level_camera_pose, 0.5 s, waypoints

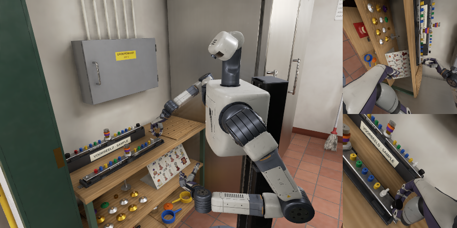R -121 594 1252, 0 100 0, -92 0 39, 19, tips 15 28 124, 24 63 125, 6 63 125, -10 43 56, -22 42 51. L 63 609 859, 23 -26 94, 66 -66 -34, 96, tips 15 12 123, 21 -106 124, 4 -106 125, -13 -107 122, -28 -104 102. Base. Camera 662, -2 34 94, 100 4 0
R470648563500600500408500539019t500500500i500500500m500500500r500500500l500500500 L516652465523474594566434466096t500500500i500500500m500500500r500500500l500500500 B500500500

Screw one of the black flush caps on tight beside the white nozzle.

R470651563500600500408500539004t500510498i500497499m500494498r500499500
